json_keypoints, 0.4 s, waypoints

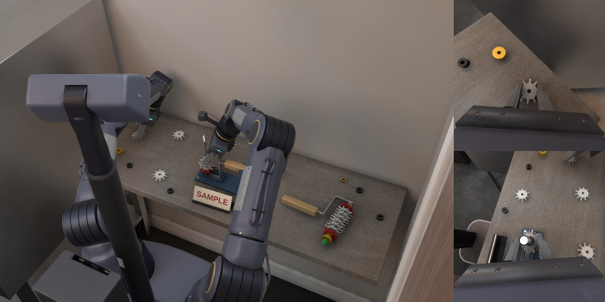R 510 131 94, -15 48 -87, 95 30 0, 31. L 586 471 19, -34 37 -87, 75 66 0, 31. Base. Camera -430 -478 1192, 63 36 -69, 46 -89 -4
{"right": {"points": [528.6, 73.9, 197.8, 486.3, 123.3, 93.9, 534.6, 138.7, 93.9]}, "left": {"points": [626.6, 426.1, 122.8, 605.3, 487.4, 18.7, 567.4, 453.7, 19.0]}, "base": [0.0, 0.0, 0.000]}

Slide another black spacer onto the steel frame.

{"right": {"points": [549.9, 2.9, 261.4, 501.1, 37.1, 153.6, 550.5, 62.8, 153.7]}, "left": {"points": [612.5, 395.2, 210.0, 576.6, 425.3, 99.0, 567.0, 407.8, 99.2]}, "base": [0.0, -0.1, 0.000]}
